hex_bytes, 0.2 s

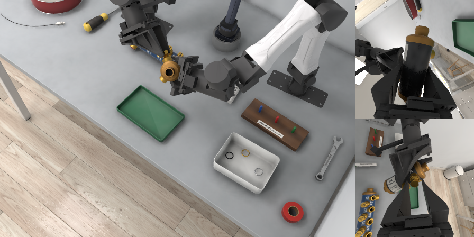R -19 794 698, 39 63 -67, -47 -49 -74, 32. L 5 856 692, -86 15 49, -23 75 -63, 52. Camera 1836, 2 85 52, 100 -2 0

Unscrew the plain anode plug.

8008008007FE7FF809E7D8008008008008008006F5
